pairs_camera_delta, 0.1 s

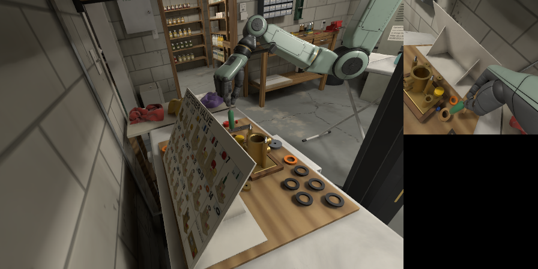R 108 -126 687, 7 85 52, -84 33 -43, 0, tips 19 46 148, 22 67 150, 8 52 81, -13 49 72. Base. Camera 476, -13 -83 -55

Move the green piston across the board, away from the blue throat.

position x=-34 y=-36 z=+2 rotation rx=+0.8 ry=+4.2 rz=+2.4 thumb thumb_x=+1 thumb_y=+9 thumb_z=-3 index index_x=+1 index_y=-8 index_z=-2 middle middle_x=+0 middle_y=+0 middle_z=-4 ring ring_x=+0 ring_y=+1 ring_z=-3 | base forward=+0 left=+0 turn_left=+0.0
